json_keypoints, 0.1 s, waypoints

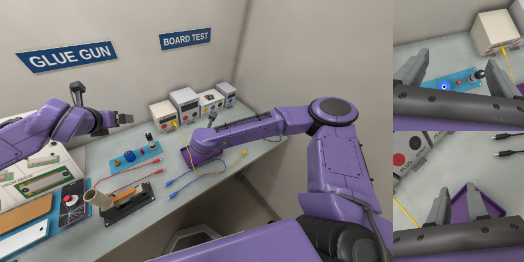R 502 -158 870, 68 -31 -66, -41 -91 0, 30. L 533 188 1007, 74 -11 -67, -14 -99 0, 94. Base. Head -13 48. Camera 127 -18 1333, 65 -15 -74, -23 -97 0
{"right": {"points": [420.4, -120.6, 949.2, 512.6, -135.1, 869.8, 492.0, -180.2, 869.7]}, "left": {"points": [444.9, 200.5, 1087.1, 525.4, 131.3, 1007.1, 541.3, 244.2, 1006.9]}, "base": [0.0, 0.0, 0.000], "head": [-0.228, 0.839]}

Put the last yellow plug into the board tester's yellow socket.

{"right": {"points": [386.6, -155.9, 943.1, 469.8, -196.5, 862.8, 437.0, -233.6, 862.9]}, "left": {"points": [444.9, 200.5, 1087.1, 525.4, 131.4, 1007.2, 541.3, 244.3, 1006.9]}, "head": [-0.216, 0.836]}
